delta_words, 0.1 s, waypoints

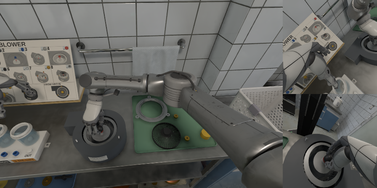R -201 562 353, 0 100 0, -28 0 -96, 22, tips 15 31 134, 26 70 135, 6 68 135, -10 43 68. L -477 386 353, 0 100 1, -26 1 -97, 104, tips 9 10 133, 25 -112 135, 6 -113 135, -11 -113 131. Base. Camera 663, 0 69 73, 100 0 0

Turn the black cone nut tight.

R right 1 near 1 cw 27 close 14t502517495i499492498m500492497r500500498 L right 1 up 1 tipaway 0 B501499500
